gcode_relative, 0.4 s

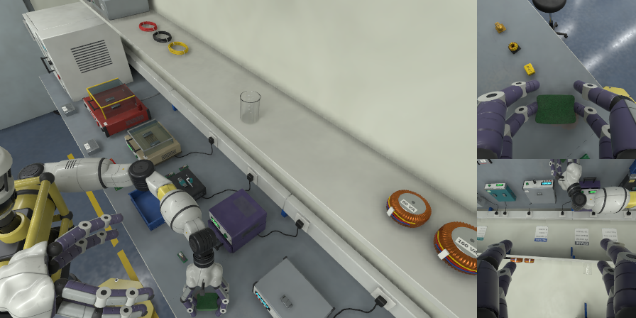R 540 -363 683, 84 23 -50, -31 95 -8, 202, tips 29 -117 235, 29 116 235, -29 116 235, -29 -116 235. L 694 -332 38, -11 -44 -89, -97 24 0, 78, tips 29 52 235, 29 -52 234, -29 -53 234, -29 51 235. Camera 733 -704 1350, 18 66 -73, 97 -26 0

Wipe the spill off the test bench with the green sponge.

T1 G91 G1 X-0.2 Y-0.7 Z0.0
T2 G91 G1 X-42.2 Y30.3 Z0.0 A0.0 B0.0 C0.0 S78.0
T2 M100 (middle) 0.0 -1.1 -0.1
